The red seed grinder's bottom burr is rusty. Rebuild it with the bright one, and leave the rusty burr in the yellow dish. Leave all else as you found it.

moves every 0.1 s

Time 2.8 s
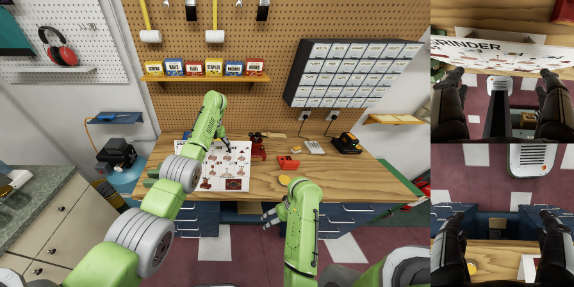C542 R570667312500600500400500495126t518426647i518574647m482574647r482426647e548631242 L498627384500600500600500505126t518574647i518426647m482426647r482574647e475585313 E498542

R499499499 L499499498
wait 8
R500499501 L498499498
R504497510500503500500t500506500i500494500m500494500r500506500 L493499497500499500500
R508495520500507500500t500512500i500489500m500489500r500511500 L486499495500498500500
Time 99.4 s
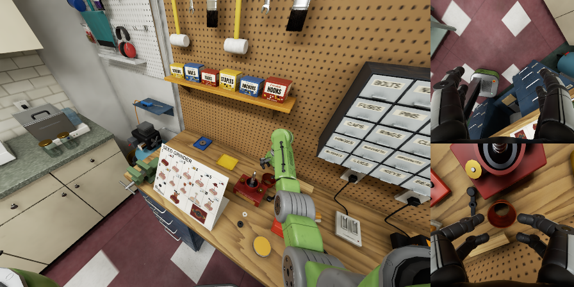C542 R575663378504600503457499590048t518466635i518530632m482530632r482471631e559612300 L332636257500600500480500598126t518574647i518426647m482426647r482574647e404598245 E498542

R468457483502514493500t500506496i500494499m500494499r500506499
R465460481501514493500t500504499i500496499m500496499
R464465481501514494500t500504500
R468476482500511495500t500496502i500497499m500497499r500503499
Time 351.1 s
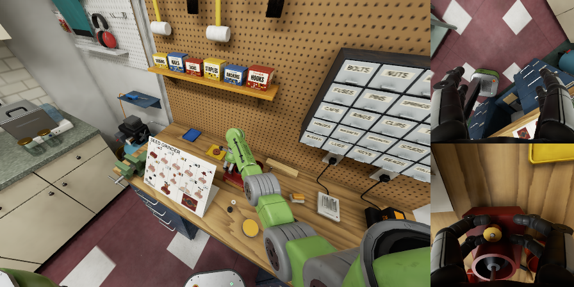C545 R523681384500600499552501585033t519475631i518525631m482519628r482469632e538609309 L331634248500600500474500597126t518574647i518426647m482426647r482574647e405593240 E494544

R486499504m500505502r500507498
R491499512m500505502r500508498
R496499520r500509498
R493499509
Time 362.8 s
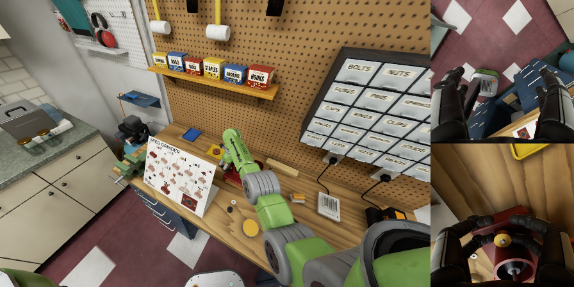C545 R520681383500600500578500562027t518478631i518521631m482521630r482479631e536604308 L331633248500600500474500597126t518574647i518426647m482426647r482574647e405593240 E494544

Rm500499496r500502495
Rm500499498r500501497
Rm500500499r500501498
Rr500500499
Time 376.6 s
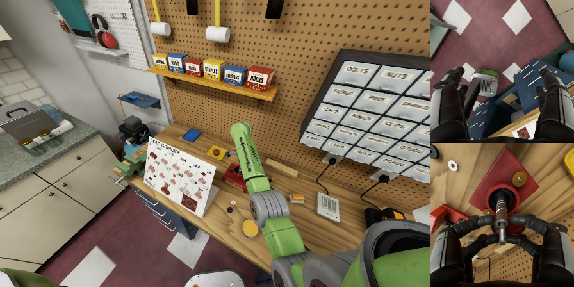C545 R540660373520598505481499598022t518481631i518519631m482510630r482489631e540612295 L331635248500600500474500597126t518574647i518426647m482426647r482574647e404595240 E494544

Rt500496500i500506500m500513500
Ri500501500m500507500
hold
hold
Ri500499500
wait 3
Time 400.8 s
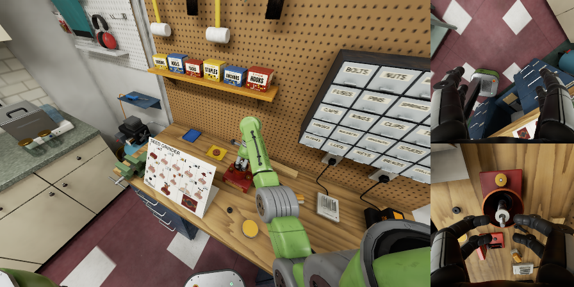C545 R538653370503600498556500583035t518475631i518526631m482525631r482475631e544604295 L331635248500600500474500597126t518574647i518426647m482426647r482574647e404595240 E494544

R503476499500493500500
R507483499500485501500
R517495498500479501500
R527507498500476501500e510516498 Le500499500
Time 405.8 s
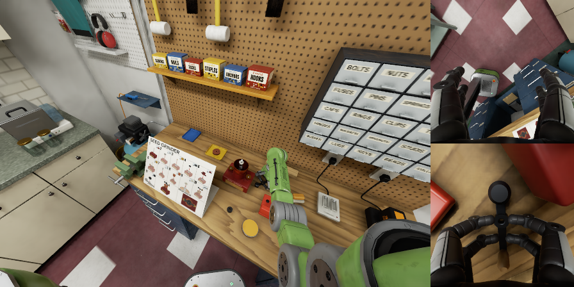C545 R575698368500600500466500594018t518482630i518516630m482513630r482487630e559627293 L331634248500600500474500597126t518574647i518426647m482426647r482574647e404593240 E494544

hold
Ri500488494
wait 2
R501487499
R500474499
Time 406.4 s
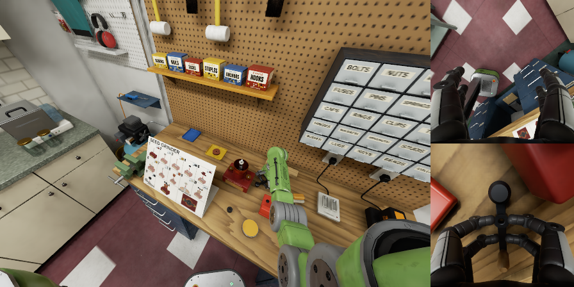C545 R575695368500600500466500594018t518482631i518516630m482512630r482488630e559626292 L331634248500600500474500597126t518574647i518426647m482426647r482574647e404593240 E494544

R500460500
R499451499
R498444500500502500500
R495444500499503500500
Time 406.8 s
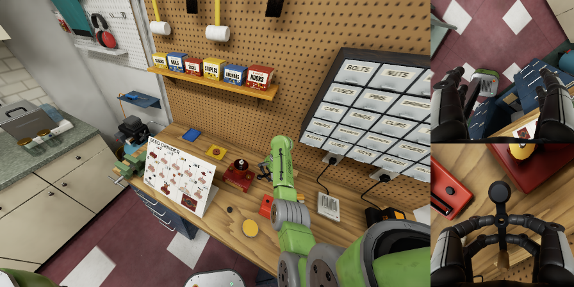C545 R574678368500600501467499594017t518482631i518516630m482512630r482488630e558621292 L331634248500600500474500597126t518574647i518426647m482426647r482574647e404593240 E494544

R493445500499505500500e498477507
R490445501499507501500e498476509
R486447501499511501500
R482448502499514500500
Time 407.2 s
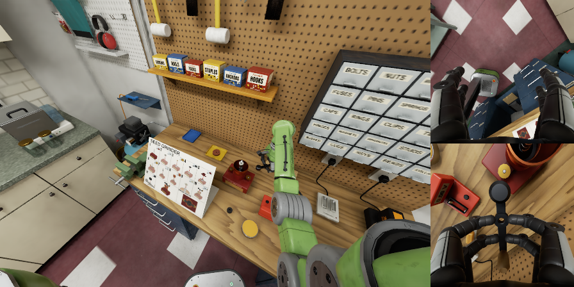C545 R569655368500600501480499598017t518482631i518516630m482512630r482488630e557613294 L331636248500600500474500597126t518574647i518426647m482426647r482574647e404595240 E494544

R478454502499516500500
R475460502500518501500
R472470501500519501500
R471477501499519500500
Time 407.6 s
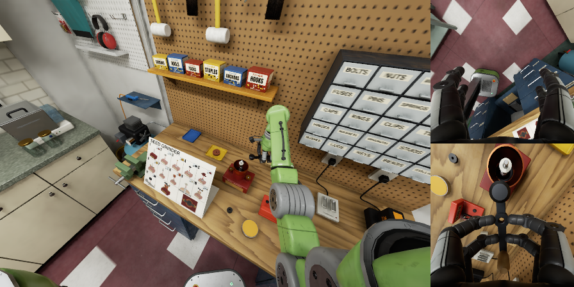C545 R558640369501600501506499600017t518483631i518516630m482512630r482488630e553601295 L331636248500600500474500597126t518574647i518426647m482426647r482574647e404595240 E494544

R471483501499519500500
R471488500500518501500
R471496500500518501500
R472503499500518501500
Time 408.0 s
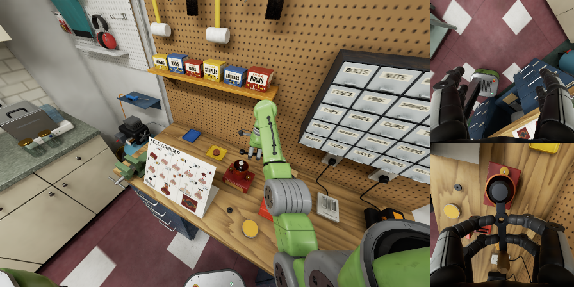C545 R545637370500600500532500595017t518483631i518516630m482512630r482488630e548594295 L331636248500600500474500597126t518574647i518426647m482426647r482574647e404595240 E494544

R476513499500518500500
R482521499500516500500
R490523499500512501500
R497520499501508501500
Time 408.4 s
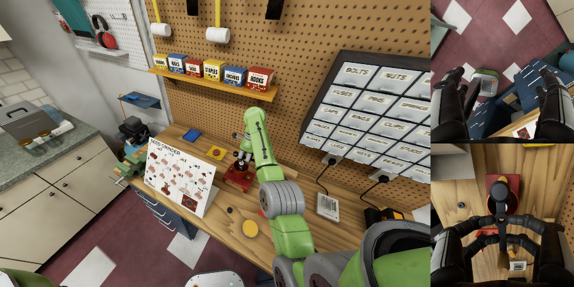C545 R538645370500600499551500586017t518483631i518516630m482512630r482488630e545597295 L331636248500600500474500597126t518574647i518426647m482426647r482574647e405595240 E494544

R501513498
R501505498
hold
hold
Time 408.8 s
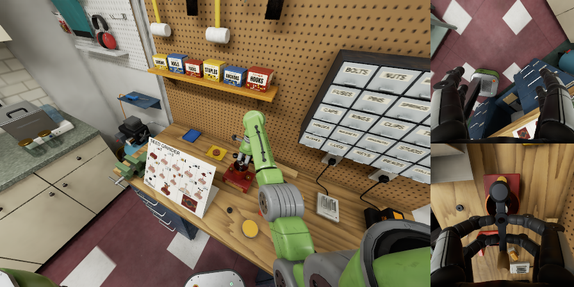C545 R538647370500600500552500585017t518483631i518516630m482512630r482488630e545599294 L331636248500600500474500597126t518574647i518426647m482426647r482574647e404595240 E494544

hold
hold
hold
R502501499504502505500
R502503499507503510500
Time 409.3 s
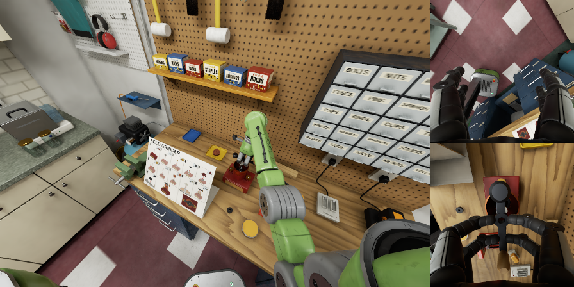C545 R538648370496600503554499584017t518483631i518516630m482512630r482488630e546600293 L331636248500600500474500597126t518574647i518426647m482426647r482574647e405595240 E494544

R502505499506502509500
R502507499
R501512499501500501500
R501516499
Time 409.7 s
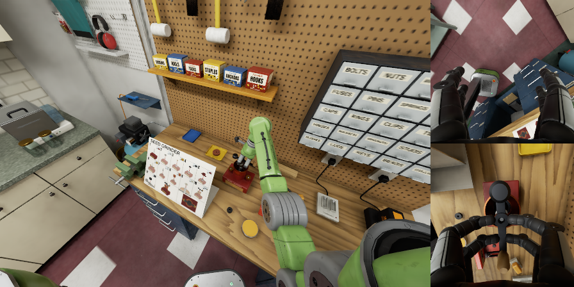C545 R538652370490599508555499584017t518483631i518516630m482512630r482488630e547604290 L331636248500600500474500597126t518574647i518426647m482426647r482574647e404595240 E494544

R502514499t501508495i500487493m500490495r500511495
R502510499
R502504499
hold
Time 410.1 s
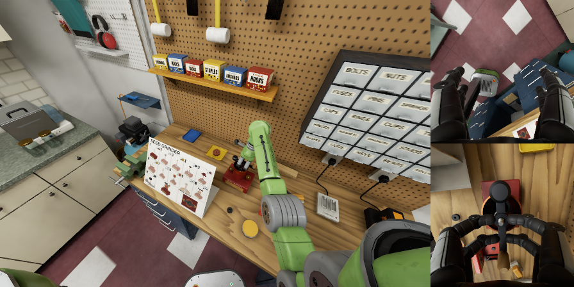C545 R538656370490599508555499584017t519483630i518516630m482512630r482488630e547606289 L331636248500600500474500597126t518574647i518426647m482426647r482574647e405595240 E494544

hold
hold
R501499499
hold
hold
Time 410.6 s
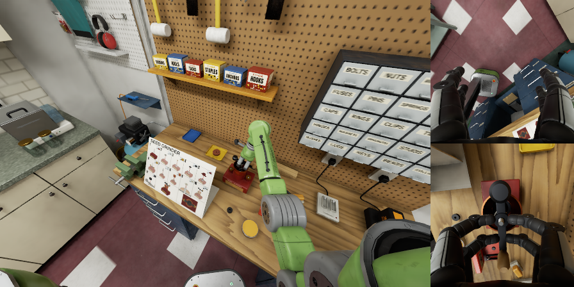C545 R538655370490599508555499584017t519483630i518516630m482512630r482488630e547606289 L331636248500600500474500597126t518574647i518426647m482426647r482574647e404595240 E494544

hold
R501500499t500507497i500489495m500491496r500509496
Rt500503498i500495498m500496498r500504498
Rt500499500i500500501m500501500r500500501
Ri500501500r500499500
Rt500498500i500501500m500502500r500499500
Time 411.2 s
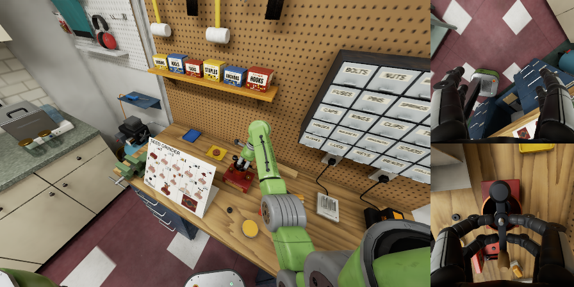C545 R538655371490599508555499584021t519481630i518518631m482514630r482486631e547606290 L331636248500600500474500597126t518574647i518426647m482426647r482574647e404595240 E494544

Rt500498499i500502499r500498499
Rt500495500i500504500m500505500r500495500
Rt500492501i500509500m500511500r500488500
Rt499495501i500507500
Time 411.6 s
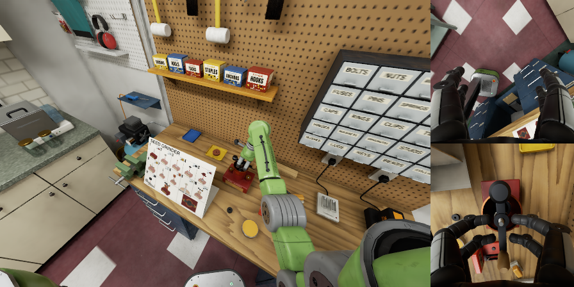C545 R538656370490599508555499584033t519474631i518524631m482521630r482478631e547606289 L331636248500600500474500597126t518574647i518426647m482426647r482574647e404595240 E494544

Ri500504500r500493500
hold
hold
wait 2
R503489498t500501500i500499500m500499500r500501500
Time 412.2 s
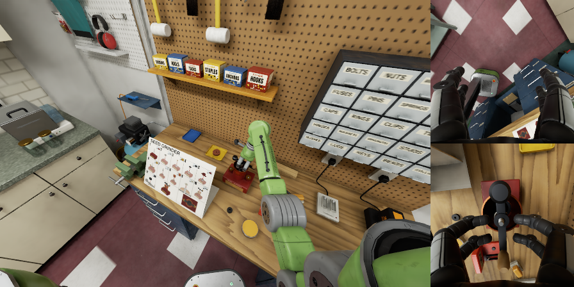C545 R538656370490599508555499584036t518474631i518526630m482526630r482474631e547606289 L331636248500600500474500597126t518574647i518426647m482426647r482574647e404595240 E494544

R504478496
R504469494
R503466491e501486499
R500470485e500493493
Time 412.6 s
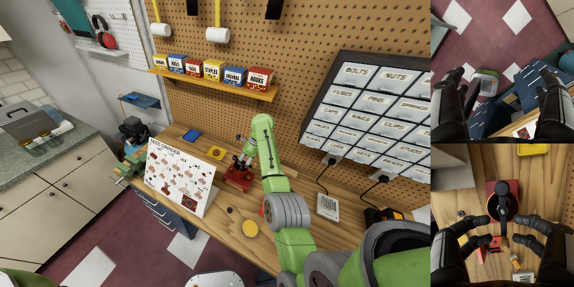C545 R539645368490599508555499584034t518475631i518525630m482525630r482475631e548601288 L331636248500600500474500597126t518574647i518426647m482426647r482574647e404595240 E494544

R496480477e498502486
R490495466499501500500
R486507457499502500500
R483518453498503500500
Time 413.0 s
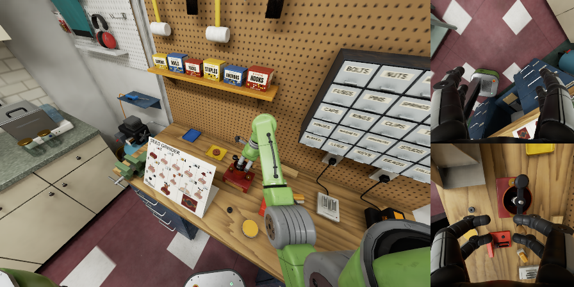C545 R535640356490599509556498583034t518475631i518525630m482525630r482475631e547604277 L331635248500600500474500597126t518574647i518426647m482426647r482574647e404594240 E494544

R483527453498504499500
R483534455498505499500
R483539458497507499500
R484543462497509498500
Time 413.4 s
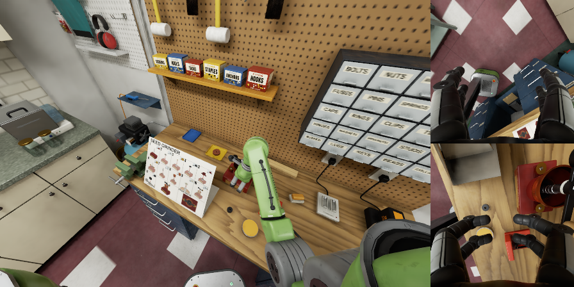C545 R528653338493599508562499578034t518475631i518525630m482525630r482475631e546613261 L331635248500600500474500597126t518574647i518426647m482426647r482574647e404594241 E494544

R486545466497510498500
R489548471496512498500
R491551476496513498500
R493553482496512498500
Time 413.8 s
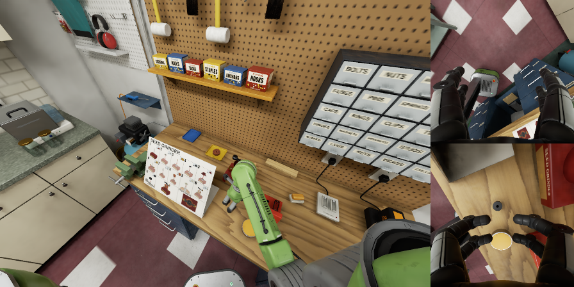C545 R523673326497600503574500567034t518475631i518525630m482525630r482475631e548620251 L331635248500600500474500597126t518574647i518426647m482426647r482574647e404594241 E494544

R496551488497511498500
R499541494498508499500
R500528497500504500500
R500514499
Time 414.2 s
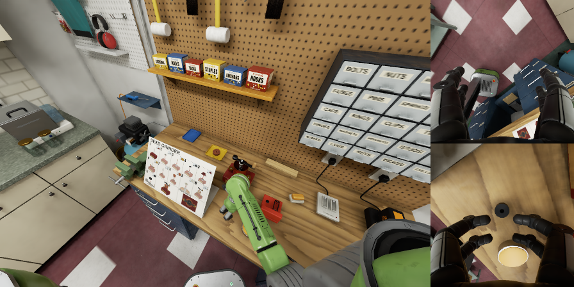C545 R522691322500600500582500558034t518475631i518525630m482525630r482475631e548625250 L331635248500600500474500597126t518574647i518426647m482426647r482574647e404594241 E494544

R501506499500501500500
R501501499
hold
hold
Re501521498
Re501521498
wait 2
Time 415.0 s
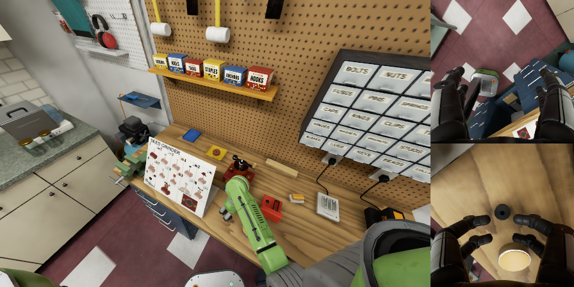C545 R521692322500600500582500557034t518475631i518525630m482525630r482475631e548625250 L331635248500600500474500597126t518574647i518426647m482426647r482574647e404594241 E494544

R501508500
R501515500501499500500
R501517500
R501514500
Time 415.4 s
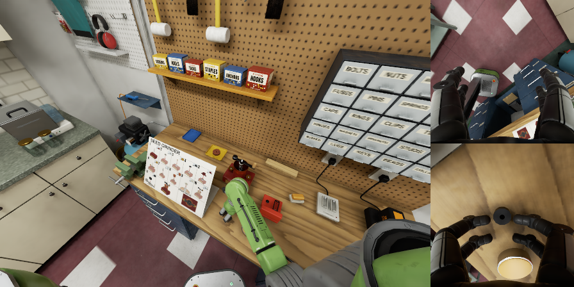C545 R521696322500600500582500558034t518475631i518525630m482525630r482475631e548627250 L331635248500600500474500597126t518574647i518426647m482426647r482574647e404594241 E494544

R501508500
hold
hold
Rt500503500i500497500m500498500r500503500
Rt500508500i500492500m500492500r500508500
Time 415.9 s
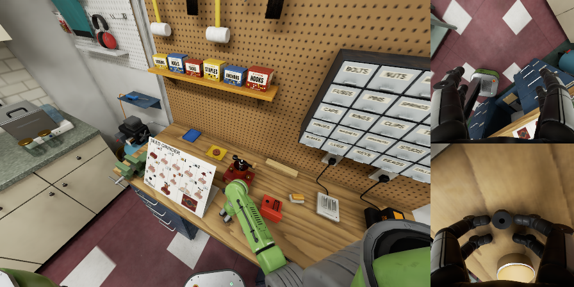C545 R521699323500600501582500558033t518475631i518524630m482524630r482475631e547628250 L331635248500600500474500597126t518574647i518426647m482426647r482574647e404594241 E494544

Rt500501500i500499500m500499500r500502500
Rt500502498i500496498m500496498r500504498
Rt500503497i500493496m500494497r500506497
Rt500505497i500491496m500492496r500507496
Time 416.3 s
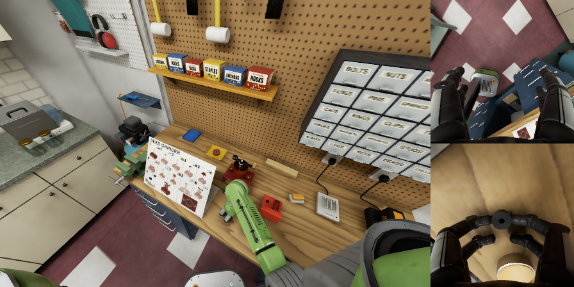C545 R521699323500600501582500558026t518479630i518520629m482519629r482482629e547628250 L331635248500600500474500597126t518574647i518426647m482426647r482574647e404594241 E494544

Rt500506498i500491497m500493497r500507497
Rm500495499r500505499
Rt500507498i500491497
hold
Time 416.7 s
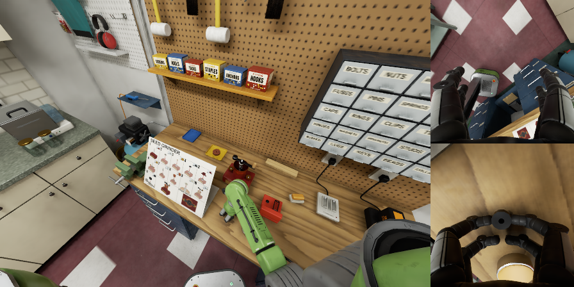C545 R521699323500600501582500558024t518479630i518520630m482511626r482489627e548628250 L331635248500600500474500597126t518574647i518426647m482426647r482574647e404594241 E494544

hold
R501488500
R501474501
R502460507
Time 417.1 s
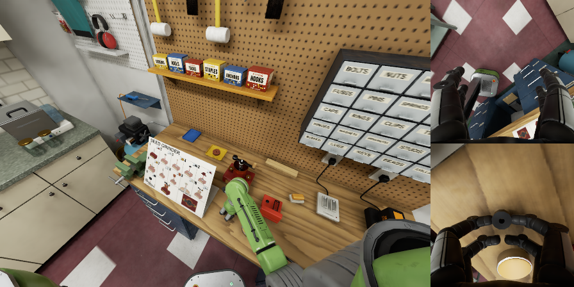C545 R521694323500600501582499558024t518480630i518520630m482511627r482489627e548626250 L331635248500600500474500597126t518574647i518426647m482426647r482574647e404594241 E494544

R504452513
R507448520499498500500
R508449525499497500500e494486526
R509450529499496500500e493490532
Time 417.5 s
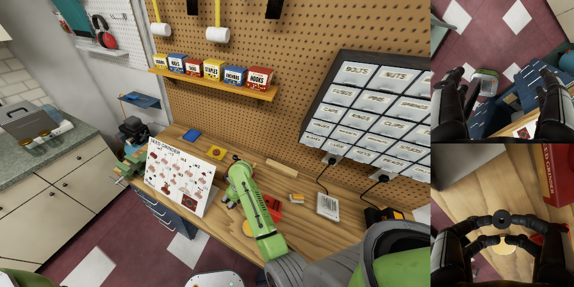C545 R523674331500600501580500559024t518480630i518520630m482511627r482489627e546619257 L331635248500600500474500597126t518574647i518426647m482426647r482574647e404594241 E494544

R510452532500495500500e494488535
R512454534500493500500e495483537
R514456535500490500500e496481540
R515459537500488500500
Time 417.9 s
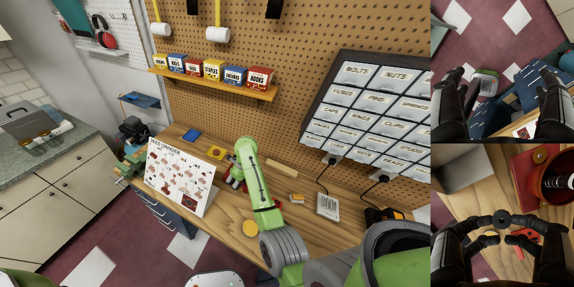C545 R527657343499600500575500566024t518480630i518520630m482511627r482489627e544613272 L331635248500600500474500597126t518574647i518426647m482426647r482574647e404594240 E494544

R517463539500487499500
R518469542501487499500
R519476542501487500500
R518490535501489500500e504486533
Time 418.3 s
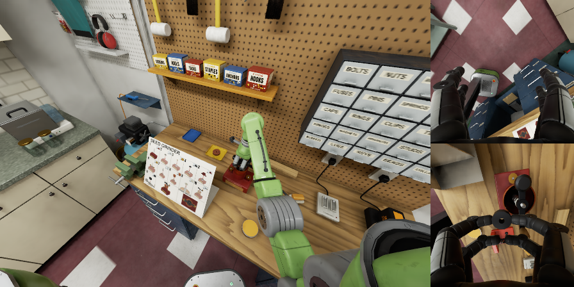C545 R534642362500600500560500580024t518480630i518520630m482511627r482489627e544603289 L331635248500600500474500597126t518574647i518426647m482426647r482574647e405594240 E494544

R515503526501492500500e504494522
R509513514501495500500e503503510
R505515505502497500500
R502512500
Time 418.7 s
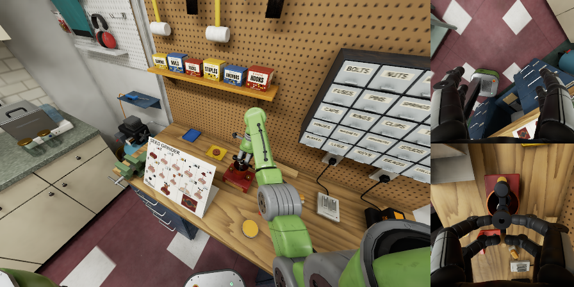C545 R538645369500600500553500585024t518480630i518520630m482511627r482489627e545602295 L331635248500600500474500597126t518574647i518426647m482426647r482574647e404594240 E494544

R501506499
hold
hold
hold
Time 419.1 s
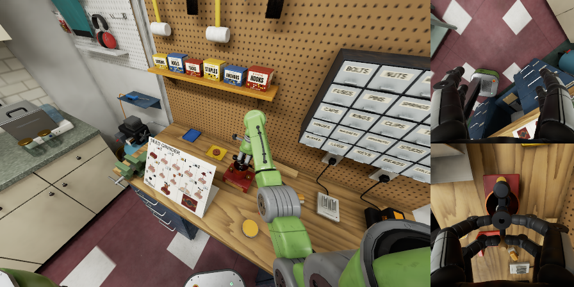C545 R538646370500600501553499585024t518480630i518520630m482511627r482489627e545604295 L331635248500600500474500597126t518574647i518426647m482426647r482574647e404594240 E494544

hold
hold
hold
R501503498
R502506499
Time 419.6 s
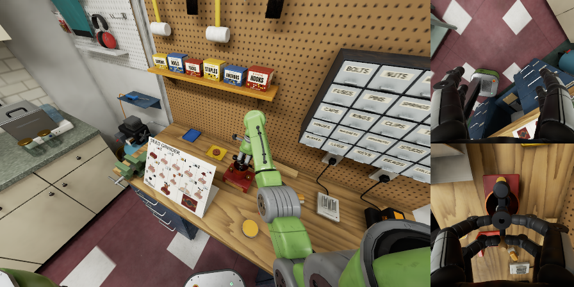C545 R538647370500600501553499585024t518480630i518520630m482511627r482489627e545604295 L331635248500600500474500597126t518574647i518426647m482426647r482574647e404594240 E494544

R502508499
R502507499
hold
hold
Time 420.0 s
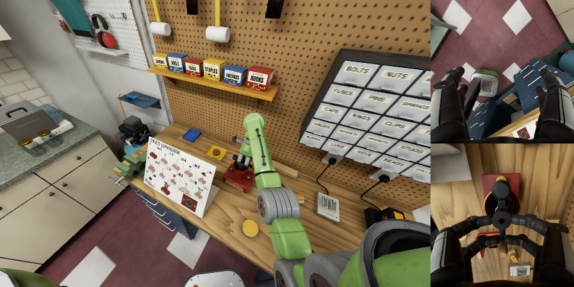C545 R539650370500600501553499585024t518480630i518520630m482511627r482489627e545606294 L331635248500600500474500597126t518574647i518426647m482426647r482574647e404594240 E494544

hold
R501502499
R501504499
hold
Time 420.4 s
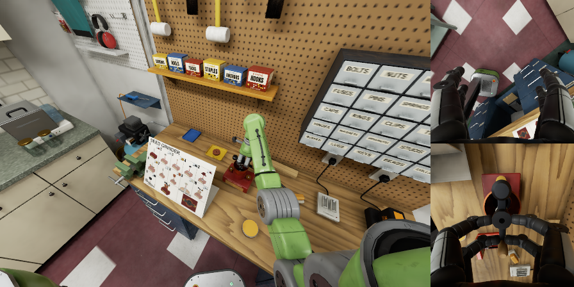C545 R539651370500600501553499585024t518480630i518520630m482511627r482489627e545606294 L331635248500600500474500597126t518574647i518426647m482426647r482574647e404594240 E494544

hold
Rt500505498i500492498
Rt500502499i500497499
Rt500499500i500501500m500501500r500499500
Rt500499500m500502500r500498500
Rt500498500i500502500m500503500r500497500
Rt500497500i500502500m500503500r500497500
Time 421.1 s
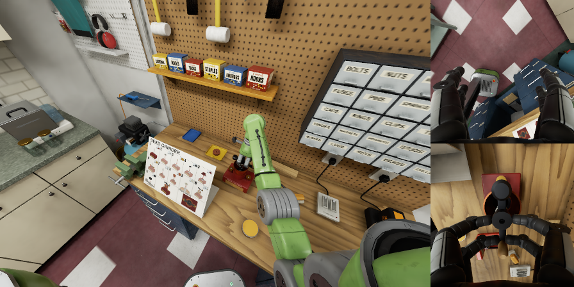C545 R539651370500600501553499585028t518478630i518522630m482512627r482488627e545606294 L331635248500600500474500597126t518574647i518426647m482426647r482574647e404594240 E494544

Rt500494500i500506500m500508501r500492501
Rt500496500i500505500m500509502r500491502
Rt500499500i500502500m500509503r500491503
Ri500499500
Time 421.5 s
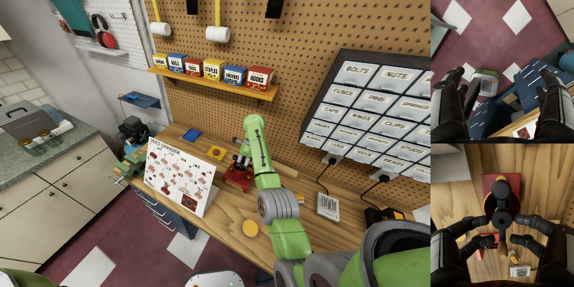C545 R539651370500600501553499585037t518473630i518527630m482520628r482480628e545606294 L331635248500600500474500597126t518574647i518426647m482426647r482574647e404594240 E494544

hold
Rm500502501r500498501
hold
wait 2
R494498506499500500500
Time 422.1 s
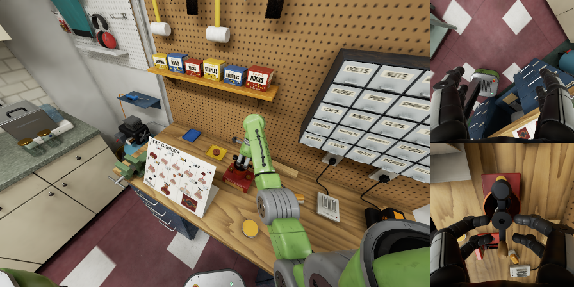C545 R539651370500600501553499585035t518474630i518525630m482525630r482475630e545606294 L331635248500600500474500597126t518574647i518426647m482426647r482574647e404594240 E494544

R487497509
R483498497499500500500
R486500482
R498499484
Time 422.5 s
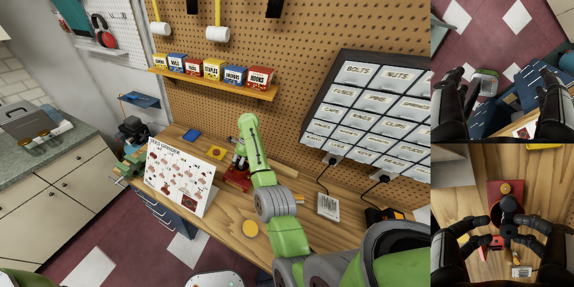C545 R533651370500600499553500585035t518474630i518525630m482525630r482475630e543605294 L331635248500600500474500597126t518574647i518426647m482426647r482574647e404594240 E494544

R511499494
R517500496i500496499
R517500493i500495499
R512500485i500492498
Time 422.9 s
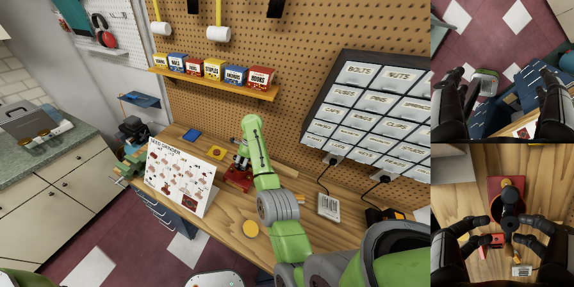C545 R536650367500600500552500585041t518474630i518531632m482525631r482475630e545605292 L331635247500600500474500597126t518574647i518426647m482426647r482574647e405594239 E494544

R510500483i500490497
R516501504i500487496
R521500527i500486496
R510499525i500494498e503497526 Le500499501
